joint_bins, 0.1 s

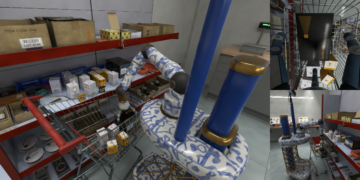R joints 22 73 36 110 -94 47 -74, 457 8 663, 3 -22 -97, -91 39 -12, 142, tips 0 -90 142, 77 44 143, -77 45 143. Torso joints 543. Base. Camera -211 607 1413, 60 -62 -50, -70 -71 5

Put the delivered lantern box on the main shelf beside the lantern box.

127 133 125 124 125 126 128 255 128 128 128 128 128 128 128 128 128 128 128 128 128
